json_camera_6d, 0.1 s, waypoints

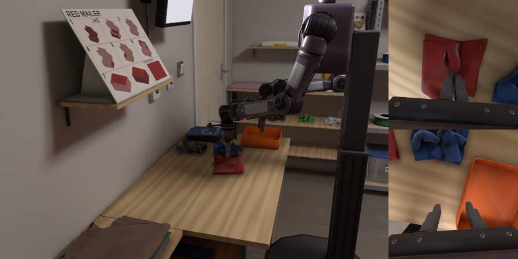R 355 -8 1897, -6 94 34, 1 -34 94, 48. L 163 123 1732, 2 100 9, 3 -10 99, 4. Base. Camera 1512, -2 -95 -32
{"right": {"position": [0.355, -0.008, 1.897], "rotation": [-0.998, -0.059, -0.012, 0.009, -0.339, 0.941], "gripper": 0.048}, "left": {"position": [0.163, 0.123, 1.732], "rotation": [-0.999, 0.016, 0.036, 0.034, -0.096, 0.995], "gripper": 0.004}, "base": [0.000, 0.000, 0.000]}

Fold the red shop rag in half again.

{"right": {"position": [0.354, -0.007, 1.897], "rotation": [-0.998, -0.054, -0.019, 0.000, -0.336, 0.942], "gripper": 0.047}, "left": {"position": [0.162, 0.130, 1.747], "rotation": [-0.999, 0.010, 0.038, 0.036, -0.135, 0.990], "gripper": 0.000}, "base": [0.000, 0.000, 0.000]}
